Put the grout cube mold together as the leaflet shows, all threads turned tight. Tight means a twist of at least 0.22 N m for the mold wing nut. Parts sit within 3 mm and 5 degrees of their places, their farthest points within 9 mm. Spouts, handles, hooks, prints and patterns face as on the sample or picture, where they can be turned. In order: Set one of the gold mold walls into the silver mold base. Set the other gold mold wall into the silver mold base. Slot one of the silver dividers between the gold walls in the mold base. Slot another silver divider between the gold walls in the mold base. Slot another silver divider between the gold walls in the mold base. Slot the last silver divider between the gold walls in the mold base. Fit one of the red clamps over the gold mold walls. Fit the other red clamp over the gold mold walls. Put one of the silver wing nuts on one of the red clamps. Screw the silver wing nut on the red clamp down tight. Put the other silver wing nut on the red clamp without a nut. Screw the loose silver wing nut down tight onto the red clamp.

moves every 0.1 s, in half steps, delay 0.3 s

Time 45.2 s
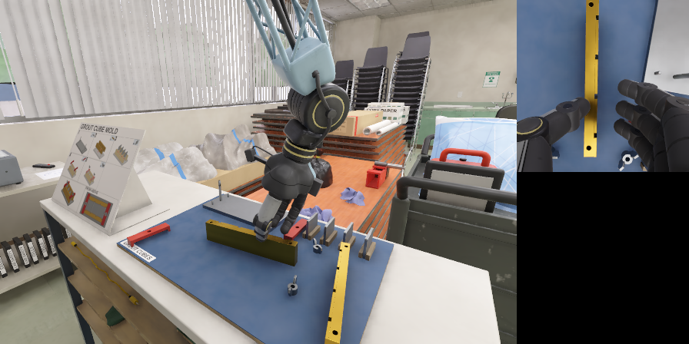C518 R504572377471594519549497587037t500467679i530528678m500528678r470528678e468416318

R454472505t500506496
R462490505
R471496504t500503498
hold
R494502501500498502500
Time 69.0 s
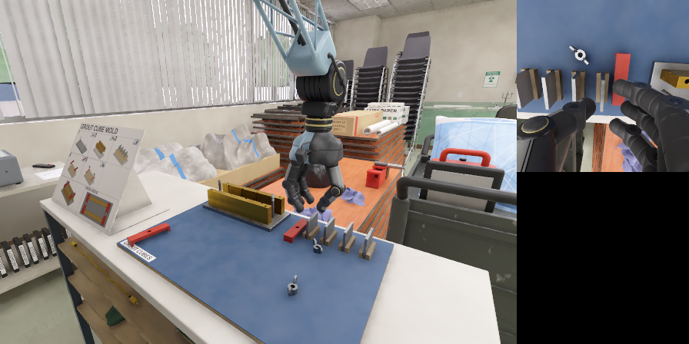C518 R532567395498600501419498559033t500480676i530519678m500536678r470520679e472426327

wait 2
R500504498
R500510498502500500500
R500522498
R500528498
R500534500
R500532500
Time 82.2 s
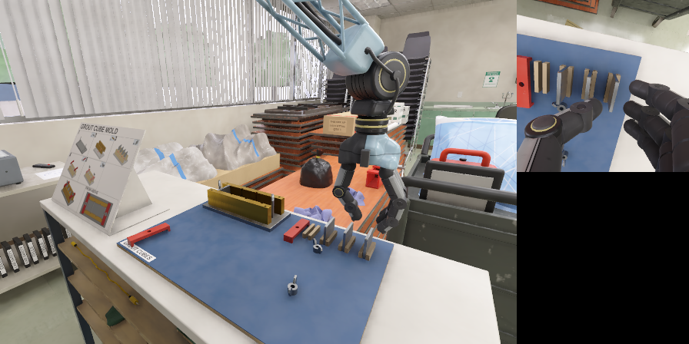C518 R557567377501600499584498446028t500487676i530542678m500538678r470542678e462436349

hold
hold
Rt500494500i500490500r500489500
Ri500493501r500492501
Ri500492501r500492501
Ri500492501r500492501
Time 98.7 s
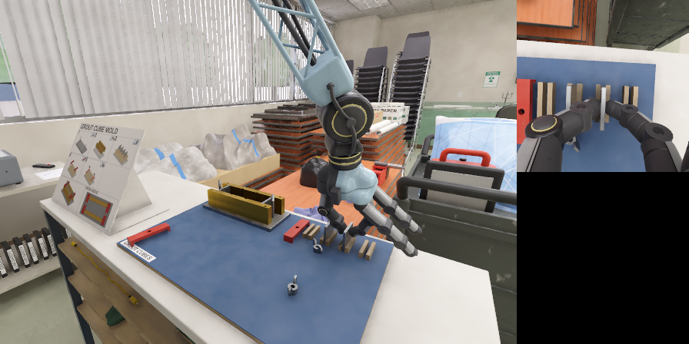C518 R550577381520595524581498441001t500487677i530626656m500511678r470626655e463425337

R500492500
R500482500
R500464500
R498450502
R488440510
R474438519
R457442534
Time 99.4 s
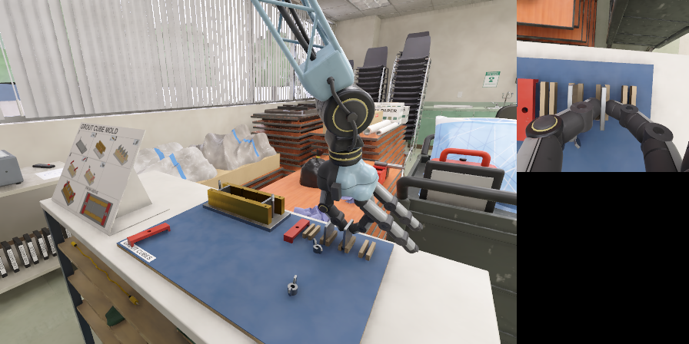C518 R550573381520595524581498441001t500487677i530626656m500511678r470626655e460422336

R440450543
R426462553
R421468560
R417476561e426482532
R416480563e428484533
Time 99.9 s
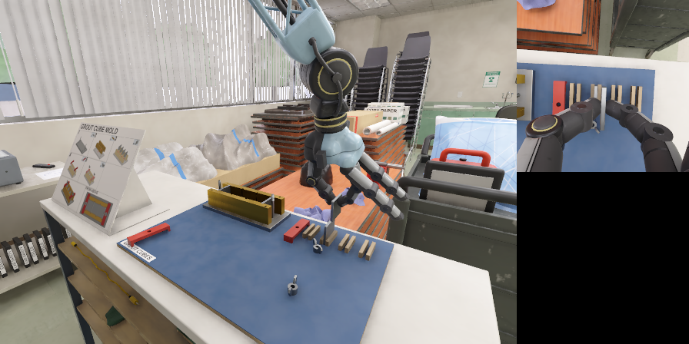C518 R539559388520595524580498441001t500487677i530626656m500511678r470626655e446413339

R414486562
R416490563
R416496563500500500500
R414500562
R419506559
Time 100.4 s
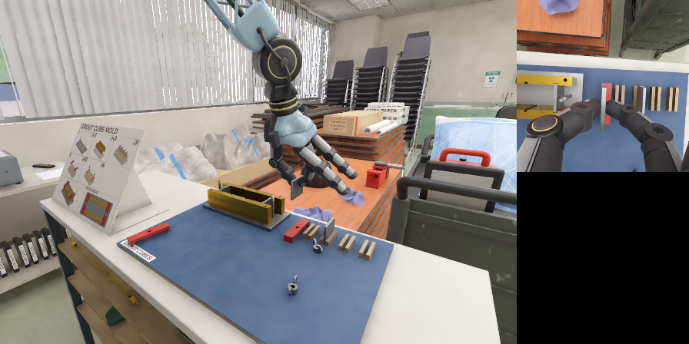C518 R518553404520595524580498441001t500487677i530626656m500511678r470626655e429409346

R426510557
R440516545
R455518534
R474518517
R488514508
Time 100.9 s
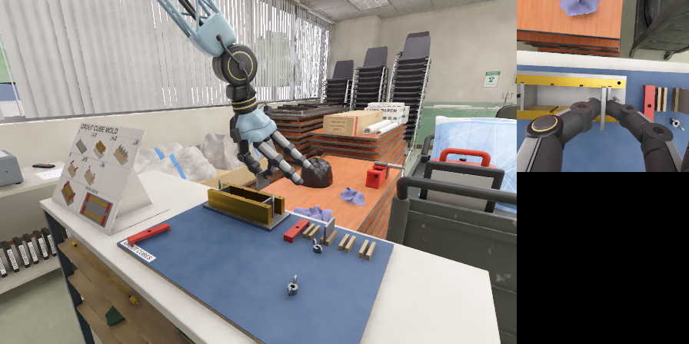C518 R497555420520595523580497441001t500487677i530626656m500511678r470626655e415410353

R498510502
R500504500
hold
hold
R500502498
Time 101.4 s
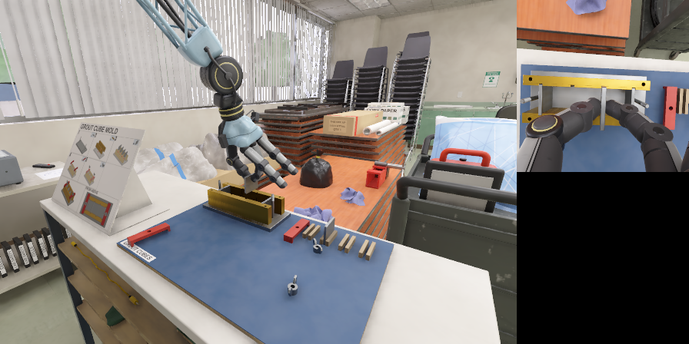C518 R492559423520595523580497441001t500487677i530626656m500511678r470626655e414412355

R500504498
R501506496
R499508494502500500500
R499510494
R500510498
R500514500
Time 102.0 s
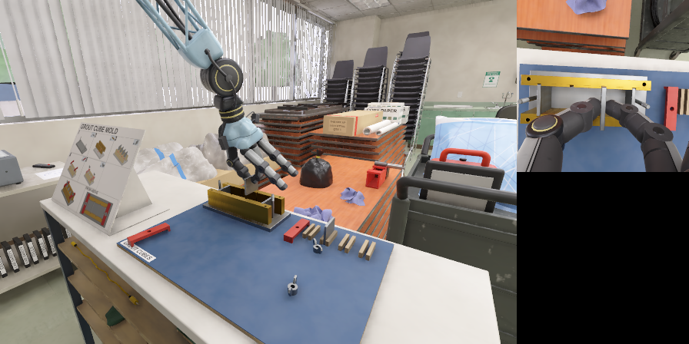C518 R493560423520595523580497441001t500487677i530626656m500511678r470626655e415412355

R500518500
R500524498
R500528498
R500532500
R500532500
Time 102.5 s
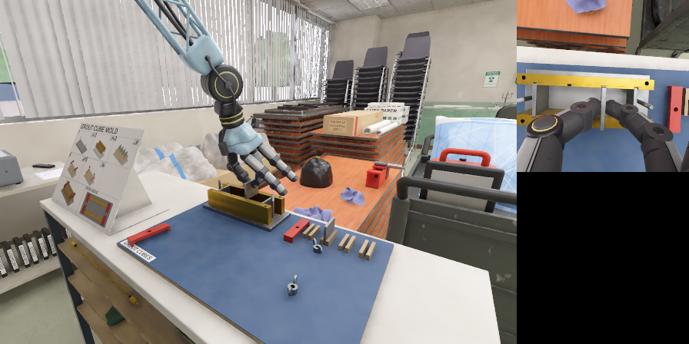C518 R493564422520595524580498441001t500487677i530626656m500511678r470626655e418413356

R500530500
R500528498
R500520500
R498512500
R500504500
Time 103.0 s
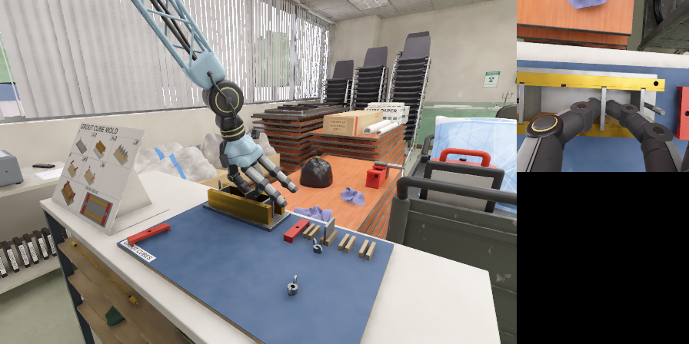C518 R493572422520595524580498441001t500487677i530626656m500511678r470626655e422417359

hold
hold
Rt500489499m500507499
Rt500491498m500506499
Rt500492497m500506499
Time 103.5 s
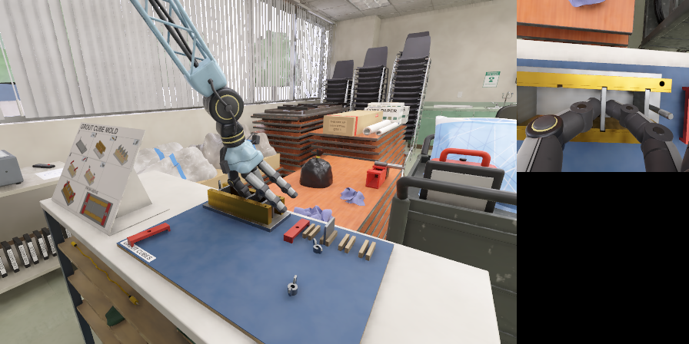C518 R493574422520595524580498441001t500487677i530626656m500511678r470626655e423418359

R500500500t500494500m500506501
Rt500498501m500503501
Rt500500501m500501501
Rt500502501
R500500498
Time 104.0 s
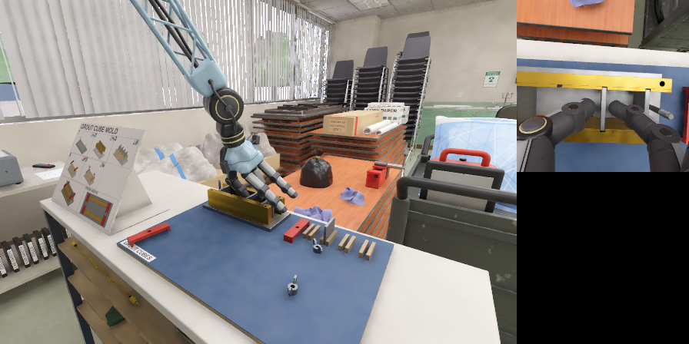C518 R493574422520595524580498441019t500477676i530626656m500519678r470626655e423418359

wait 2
R500500500
hold
R500498500
R500490500
R500480500
R500464498
R505452495
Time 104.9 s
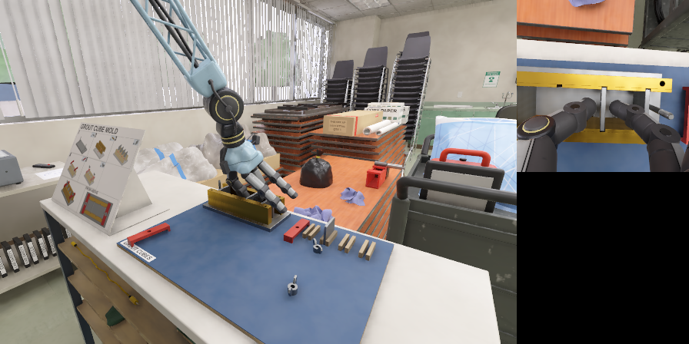C518 R493574422520595524580498441016t500479676i530626656m500519678r470626655e422418359

R515444487
R533446476
R552456463
R569470451
R581484443
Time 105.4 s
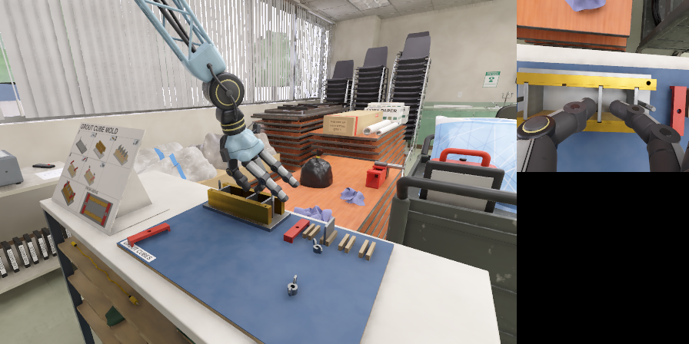C518 R495563421520595524580498441016t500479676i530626656m500519678r470626655e419412354

R588496436498500500500
R591506434
R590514436
R590522436e565520480
R585528439e565524482
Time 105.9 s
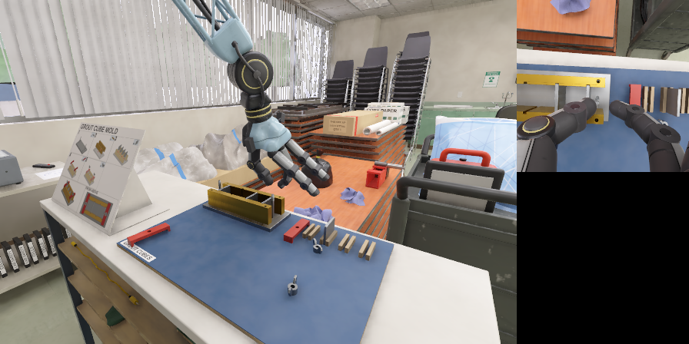C518 R514558407520595524580497441016t500479676i530626656m500519678r470626655e432411346

R574532447500502498500e562526484
R562532453e556524485
R545524466e541518488
R529516479e526512491
R512508490e511506496
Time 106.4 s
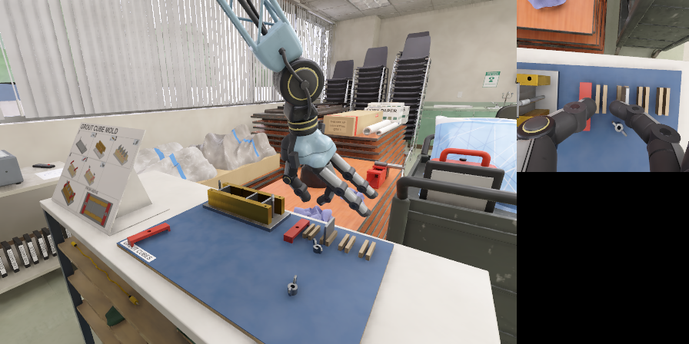C518 R535565392521595523580497440016t500479676i530626656m500519678r470626655e449417342

Re502502498
R500500500498500500500
hold
hold
R500504500
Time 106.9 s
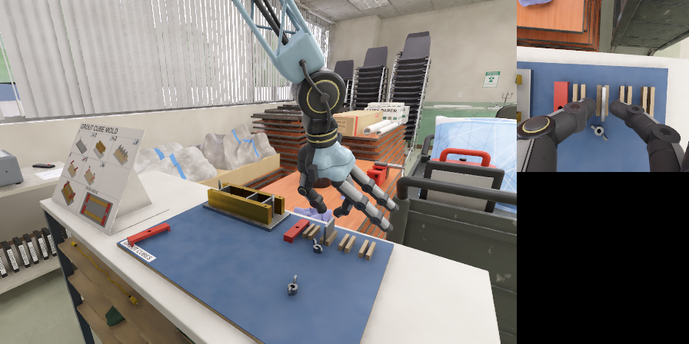C518 R540568388521595523580497440016t500479676i530626656m500519678r470626655e452418341

R500508498
R502520498
R502528498
R502534498
R500532500
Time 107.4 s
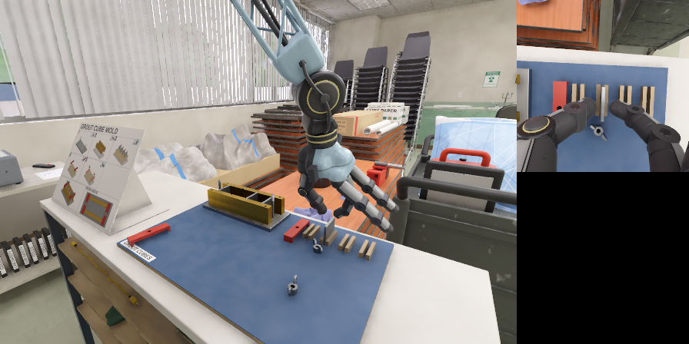C518 R540569388521595523580497440016t500479676i530626656m500519678r470626655e453420341

R500524500
R500516500
hold
hold
hold
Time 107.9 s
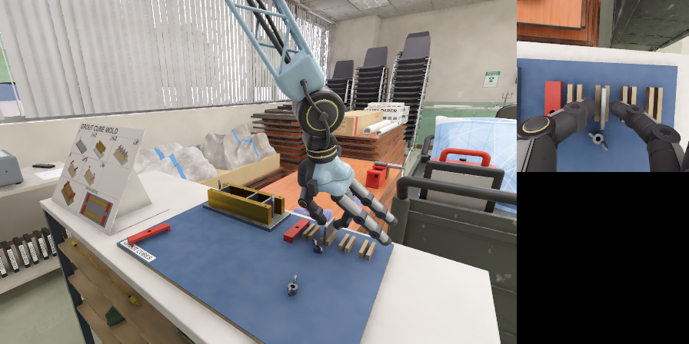C518 R541577388521595523580497440016t500479676i530626656m500519678r470626655e457423342

hold
R500500500t500508500m500492500
hold
Rm500491499
hold
Rt500503499m500493498
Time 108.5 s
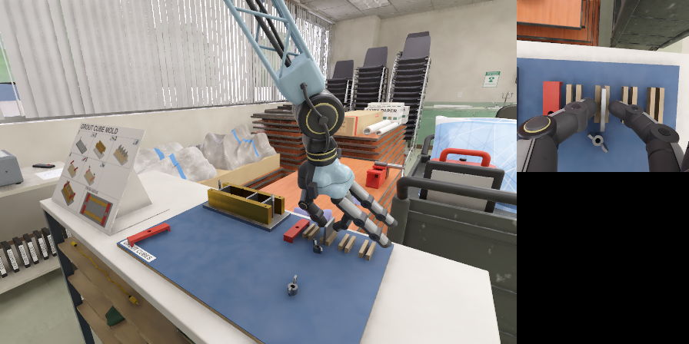C518 R541577388521595523580497440007t500484676i530626656m500514678r470626655e457424342

Rt500505498m500490496
Rt500506498m500488495
Rt500507497m500487494
Rt500509497m500487494
Rt500510496
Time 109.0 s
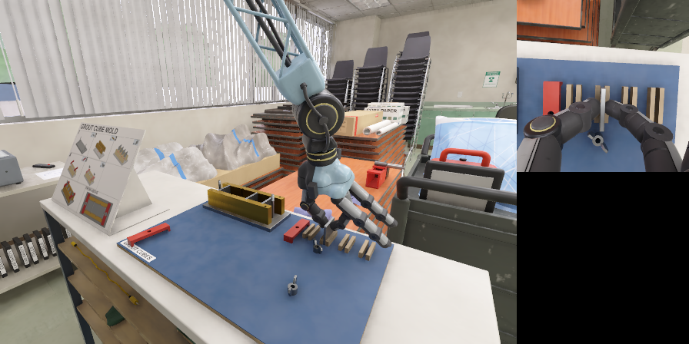C518 R541577388521595523580497440001t500486676i530626656m500510678r470626655e457424342

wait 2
R500490500
R498480500
R496462501500494502500
R491452504500488502500
R486440511500474500500
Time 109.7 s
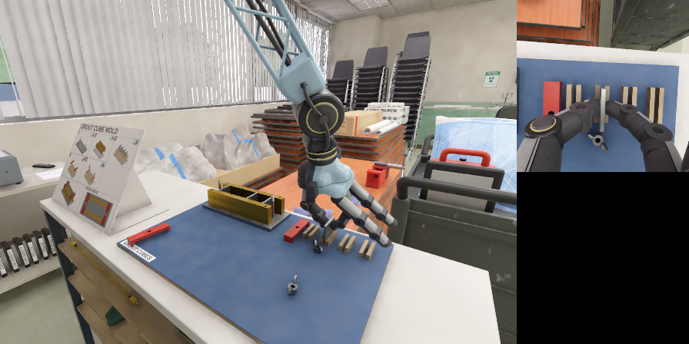C518 R541576388521595523580497440001t500486676i530626656m500510678r470626655e456422342

R476438518500460500500
R467442524500446500500
R462452529500436500500
R458460535500432500500
R457466534500430502500
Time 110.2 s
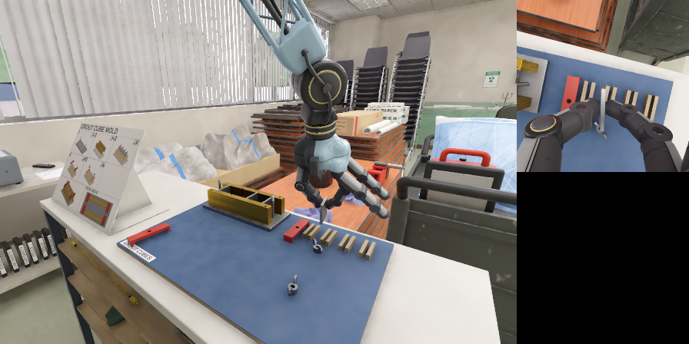C518 R534560392512595528595496470001t500486676i530626656m500510678r470626655e453414334

R457472534500430502500
R457476534500430502500
R457480534502428502500
R457482534502428500500
R457484534500430500500
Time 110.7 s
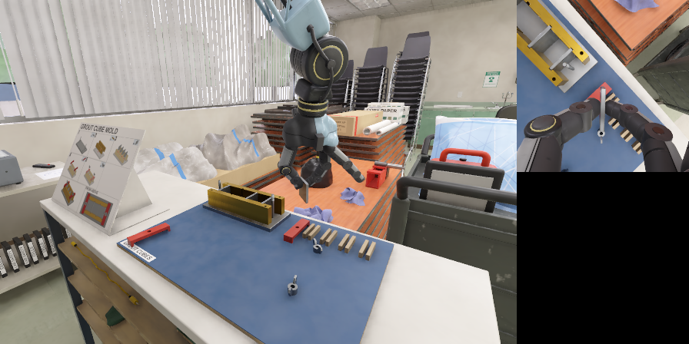C518 R524553400496595530597496526001t500486676i530626656m500510678r470626655e456412327

R456486536500430502500
R456488538500430502500
R458492537500430502500
R456492536500430500500
R454496538500430500500
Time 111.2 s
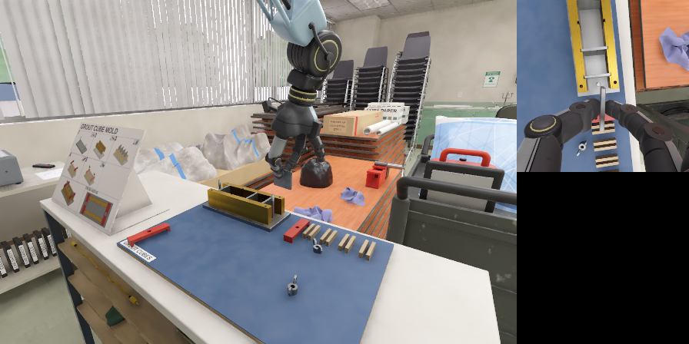C518 R512549409478595522562496579001t500486676i530626656m500510678r470626655e460416328

R454498538500430502500
R454500538500430502500
R456504538500430500500
R454506538500430500500
R452510537498432500500
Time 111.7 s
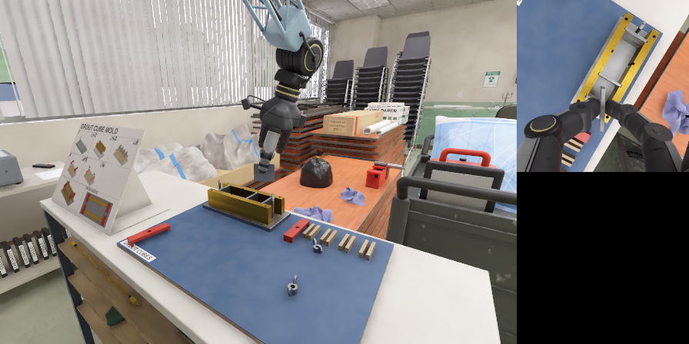C518 R500548418469595505503496600001t500486676i530626656m500510678r470626655e463423335

R454514538498432500500
R454520538500432500500
R457524534500436500500
R464526527500446500500
R471526523500460500500
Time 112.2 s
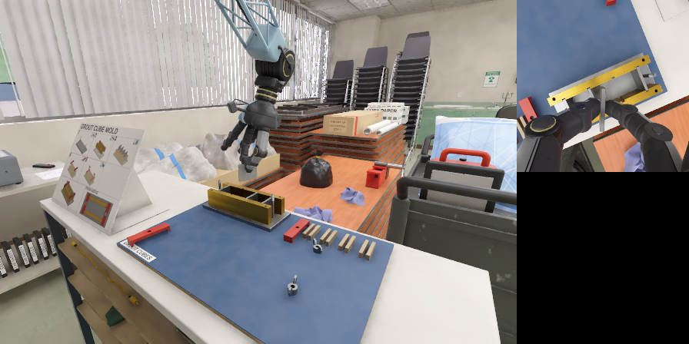C518 R488551428472595486444496583001t500486676i530626656m500510678r470626655e461431346

R481524513500476500500
R491518506500488500500
R498510502
R500506498
R502502498
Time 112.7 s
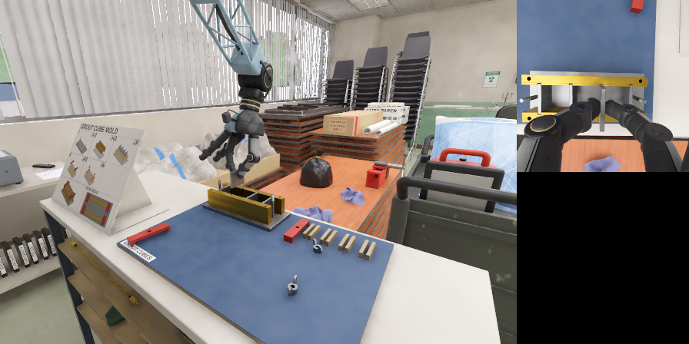C518 R482558433478595477420496560001t500486676i530626656m500510678r470626655e459437353

hold
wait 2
R498502498
R498504498
R499506496
R499506496500498500500
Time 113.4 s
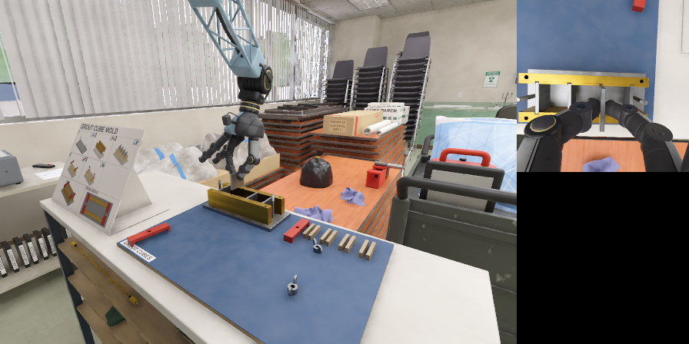C518 R482559432478595477420496560001t500486676i530626656m500510678r470626655e459438353

R499508496
R498510498
R500514500
R500518500
R500522500
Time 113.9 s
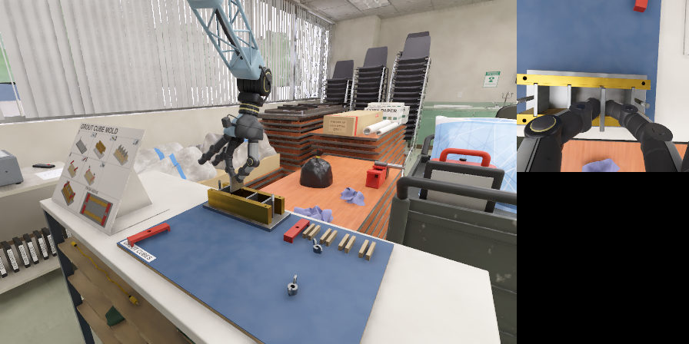C518 R482561432478595477420496560001t500486676i530626656m500510678r470626655e459438353

R500528500
R500530500
R500532500
R500532500
R500530500
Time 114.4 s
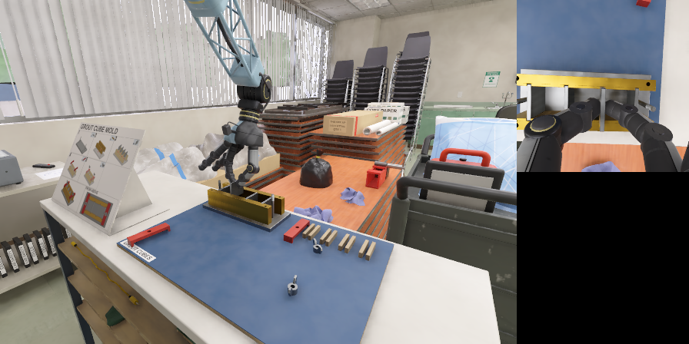C518 R482568432478595477420496560001t500486676i530626656m500510678r470626655e460442355

R500520500
R500512500
hold
hold
hold
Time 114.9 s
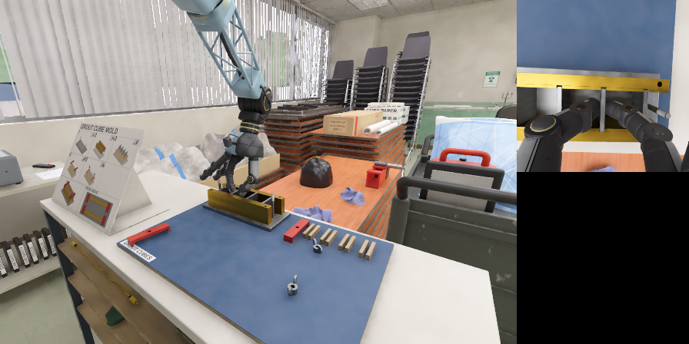C518 R482574432478595477420496560001t500486676i530626656m500510678r470626655e462445357

Rt500490500m500507500
Rt500490498m500506499
Rt500492497m500506499
Rt500493499m500508500
R498500498t500498501m500504501
Rt500501502m500502501
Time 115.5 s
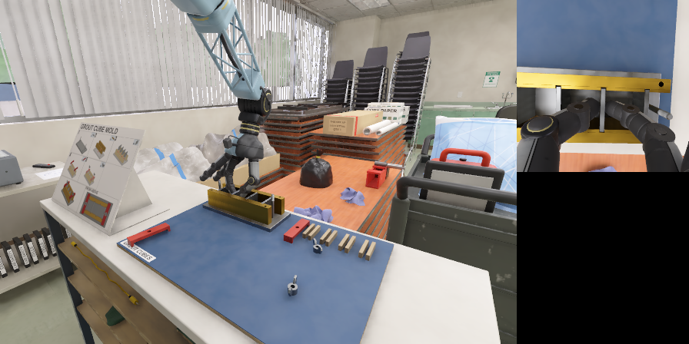C518 R482574432478595477420496560011t500480675i530626656m500515677r470626655e462445357

R500500500m500499501
hold
hold
Rt500501500
hold
